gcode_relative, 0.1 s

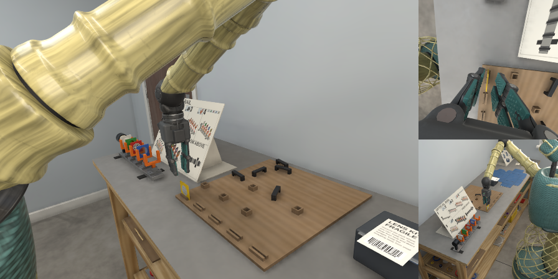R 584 -133 970, 0 0 -100, 81 -58 0, 25. Base. Camera -7 -617 1284, 81 50 -30, 50 -86 -8

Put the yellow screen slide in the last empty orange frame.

G91 G1 X-2.0 Y-4.9 Z-2.8 A0.1 B0.2 C2.8 S25.0
